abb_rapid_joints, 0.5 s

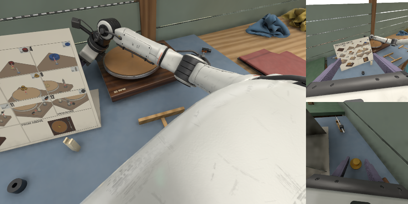R joints 58 30 -41 69 -113 59 -19, 721 -175 49, 59 46 -66, 62 -78 0, 60. L joints 27 56 49 132 -65 98 9, 328 280 348, 65 -67 -35, -71 -70 3, 128. Torso joints 277. Base. Head -45 50. Camera 124 -54 422, 45 -45 -77, -71 -71 0
T_ROB_R: MoveAbsJ [58.5,30.4,-41.4,68.9,-113.0,59.4,-19.3], vmax, fine, tool0;
T_ROB_R: g_MoveTo 60.4;
T_ROB_L: MoveAbsJ [26.7,55.9,49.1,131.7,-64.9,98.1,8.8], vmax, fine, tool0;
T_ROB_L: g_MoveTo 128.0;
Set_torso [277.4];
Set_base [0.0,0.0,0.0];
Set_head [-44.9,50.0];

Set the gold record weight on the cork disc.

T_ROB_R: MoveAbsJ [57.5,28.4,-42.0,65.7,-113.2,56.4,-21.3], vmax, fine, tool0;
